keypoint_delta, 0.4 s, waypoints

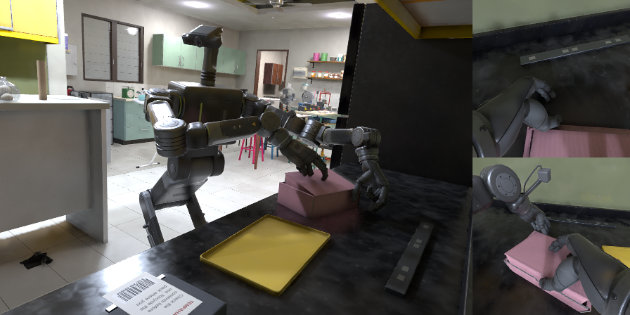R 271 270 1014, 43 83 36, 68 -3 -73, 68, tips 14 8 124, 24 89 125, 9 93 125, -10 40 66, -21 39 59. L 423 331 936, -51 82 -25, -78 -32 54, 40, tips 15 -19 124, 24 -75 125, 7 -74 125, -10 -40 66, -21 -39 60. Base. Camera 371, 2 23 97, 100 -8 0

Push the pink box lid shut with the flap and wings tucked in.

R501513498501496502494502507t500497500i500500500m495492501r500501500l500500500 L500500499t500500500i500501500m500501500r500500499l500500500
